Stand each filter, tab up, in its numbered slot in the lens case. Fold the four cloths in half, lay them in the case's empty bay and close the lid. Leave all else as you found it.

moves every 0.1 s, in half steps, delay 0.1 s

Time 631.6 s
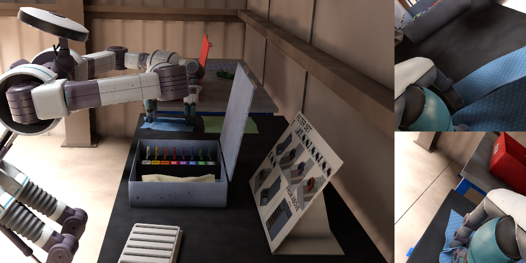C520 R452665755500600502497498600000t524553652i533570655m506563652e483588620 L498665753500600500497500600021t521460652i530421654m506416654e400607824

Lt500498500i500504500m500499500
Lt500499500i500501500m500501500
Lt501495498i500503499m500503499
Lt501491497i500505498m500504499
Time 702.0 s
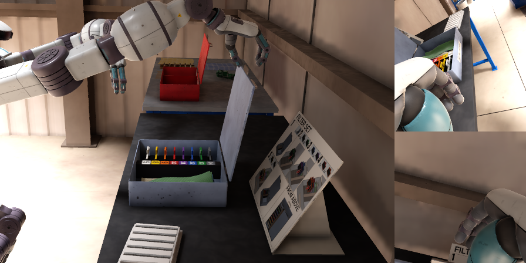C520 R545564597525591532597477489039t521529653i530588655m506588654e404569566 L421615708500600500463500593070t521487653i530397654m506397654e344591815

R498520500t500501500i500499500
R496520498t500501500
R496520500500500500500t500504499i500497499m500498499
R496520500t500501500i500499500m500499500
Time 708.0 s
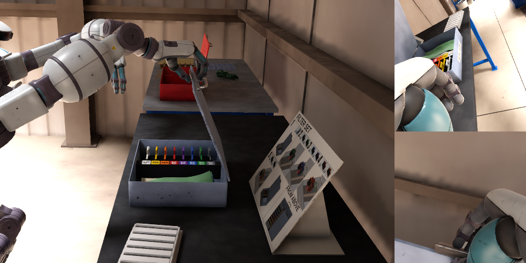C520 R502576596541581542589455499015t521540654i530576654m506575654e372593511 L421615708500600500463500593070t521487653i530397654m506397654e344591815

R494504501
R488508501500498498500t500502499
R480510500500496496500
R474514499501496494500e474506479
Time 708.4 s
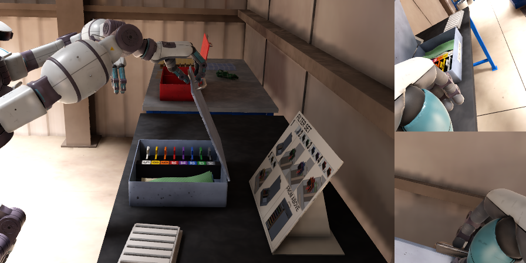C520 R500577596542580542589454500014t521541653i530576654m506575654e370595510 L421615708500600500463500593070t521487653i530397654m506397654e344591815

R466516498501496494500
R462518497501496494500
R462524497501496494500t501502500
R464524500501494494500
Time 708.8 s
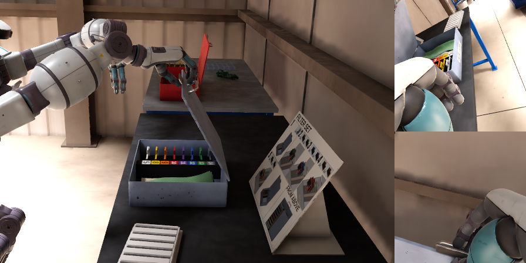C520 R492581596545578544586449502015t521540653i530576654m506575654e363597504 L420615708500600499463500593070t521487653i530397654m506397654e343590815

R464524500501494494500
R464524498501494494500t501501500
R464526500501494492500
R464526500501494492500
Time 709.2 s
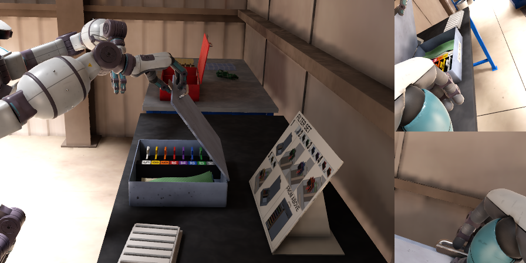C520 R484586596547576545583445506015t521540654i530576654m506575654e355601499 L421615708500600499463500593070t521487653i530397654m506397654e343590815

R466528500501496494500
R468528500499496494500
R468528500499494494500t500503499
R468530500499494492500
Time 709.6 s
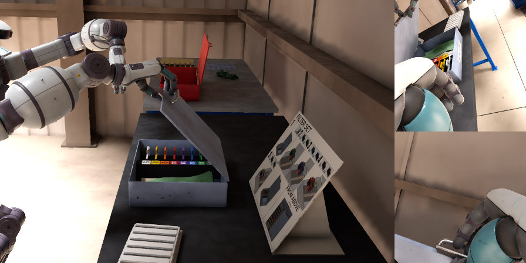C520 R477591596550573546580441509016t521539654i530576654m506575654e348604495 L421615708500600499463500593070t521487653i530397654m506397654e343590815

R468530498499494492500
R470530498499494494500t501504499
R472530501499496494500
R472532501499496494500
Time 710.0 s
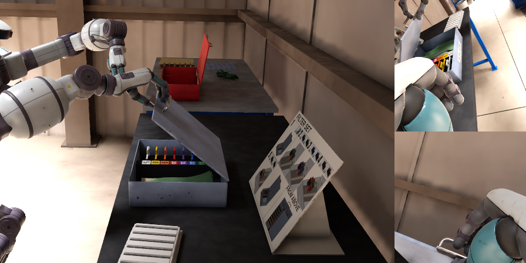C520 R471598596552571547576436512016t521539653i530576654m506575654e341606492 L421615708500600500463500593070t521487653i530397654m506397654e343590815

R472534501499494492500
R474534499499494492500t501504499
R474536501499496494500
R476534499497496494500m500501500
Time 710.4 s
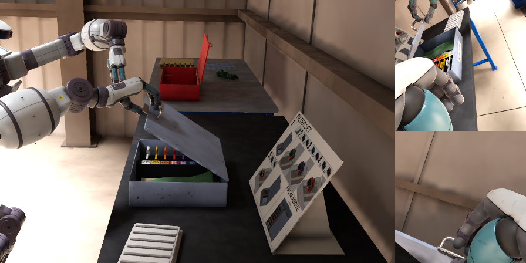C520 R465605596555569548572432515015t521540653i530576654m506575654e334609489 L421615708500600500463500593070t521487653i530397654m506397654e343590815

R476536501497494494500
R478538501497494494500
R478538501499496492500t501505498
R480538502499496492500
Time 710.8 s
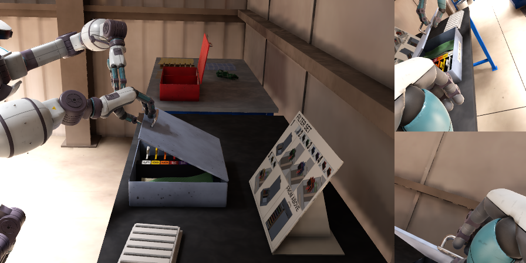C520 R461613596557567548568429519015t521540653i530576654m506576654e329610488 L421615708500600500463500593070t521487653i530397654m506397654e343590815

R480538500497496494500t501504499
R482538500497496494500
R482538500497496492500
R484540500497496492500
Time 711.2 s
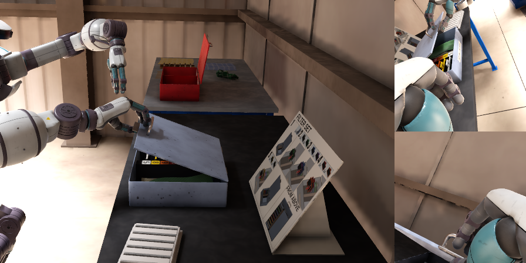C520 R457621596559565548563426523015t521541653i530576654m506576654e324613487 L421615708500600500463500593070t521487653i530397654m506397654e343590815

R488536501497496494500
R490530501497498496500e490506497
R492522501498498496500e492502497
R494516501498498496500t500503500
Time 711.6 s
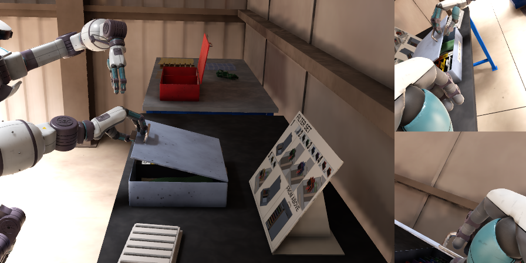C520 R455628596561563548559423525015t522541653i530576654m506576654e322615486 L421615708500600500463500593070t521487653i530397654m506397654e344591815

hold
hold
hold
hold
R500502500t501504499
